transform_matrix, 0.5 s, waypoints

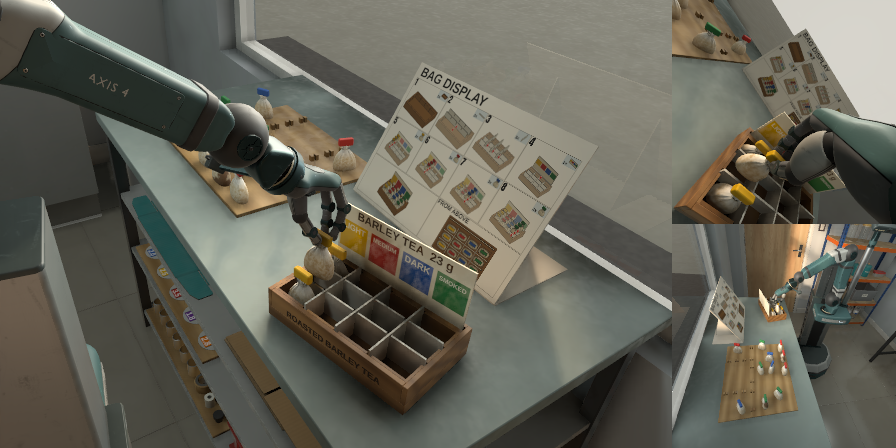R 153 -442 148, -12 -15 -98, 37 -92 9, 8, tips 15 35 124, 21 56 125, 5 58 125. Base. Camera -475 -173 642, 74 -34 -57, -39 -92 5
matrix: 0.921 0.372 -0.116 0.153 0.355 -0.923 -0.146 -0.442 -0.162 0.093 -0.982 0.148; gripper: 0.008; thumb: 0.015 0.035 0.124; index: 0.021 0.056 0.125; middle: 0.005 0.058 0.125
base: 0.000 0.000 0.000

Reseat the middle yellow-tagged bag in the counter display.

matrix: 0.937 0.337 -0.096 0.149 0.321 -0.935 -0.151 -0.443 -0.140 0.111 -0.984 0.104; gripper: 0.000; thumb: 0.016 0.041 0.122; index: 0.021 0.051 0.123; middle: 0.005 0.057 0.125
